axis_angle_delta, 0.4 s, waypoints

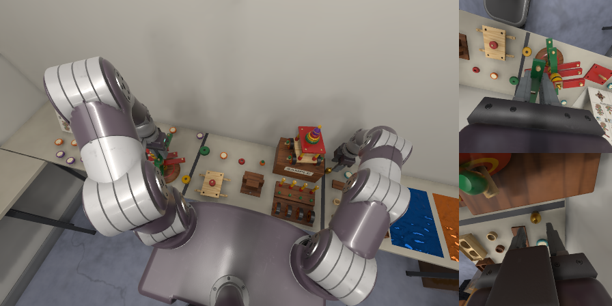R 539 -377 89, -1 1 -100, 100 0 -1, 44. L 300 369 271, 0 -1 -100, -9 100 -1, 21. Base. Camera 8 17 918, 49 13 -86, 25 -97 0

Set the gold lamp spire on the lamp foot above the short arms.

right position: 0.0 0.0 0.0; rotation: -0.24 -0.57 0.79 0.2
left position: 0.5 6.1 -1.4; rotation: 0.04 0.02 1.00 20.2; gripper: 1.2
base: 0.0 0.0 0.0
